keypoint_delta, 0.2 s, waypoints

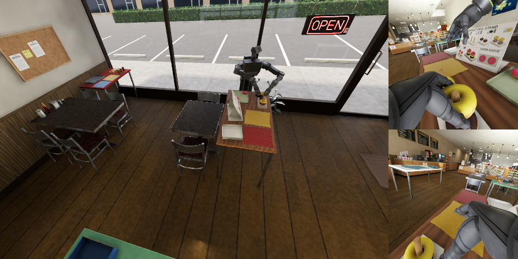R 832 1165 2015, 52 85 -13, -14 -6 -99, 81, tips 13 -17 100, 17 93 102, 4 97 102, -10 97 98, -23 94 81. L 953 1260 2133, -51 84 15, 39 7 92, 74, tips 12 2 106, 18 -85 106, 3 -85 106, -10 -81 102, -24 -90 84. Base. Camera 1401, -4 67 75, 100 6 0

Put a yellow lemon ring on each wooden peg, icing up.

R500500500t500500500i500503498m500500500r500500500l500499500 L500542500494499487505501513t500493501i500504501m500503500r500500500l500500500 B500500500
